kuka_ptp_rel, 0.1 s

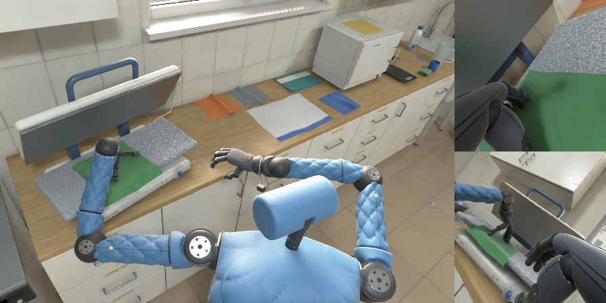R joints 123 4 -85 105 -123 32 -121, 406 249 1084, 15 56 -82, 22 79 58, 45, tips 17 16 124, 26 78 125, 6 78 124, -15 78 121. L joints 131 105 -85 104 71 -90 21, 395 657 1004, 0 5 -100, -87 -50 -2, 96, tips 17 12 121, 29 -106 123, 6 -107 124, -18 -106 121. Torso joints 214. Camera -408 176 1911, 74 5 -67, 16 -98 10

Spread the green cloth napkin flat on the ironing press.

R: GRIP(45.2)
L: SET_thumb({thumb_x 0.9, thumb_y -1.6, thumb_z 0.7})
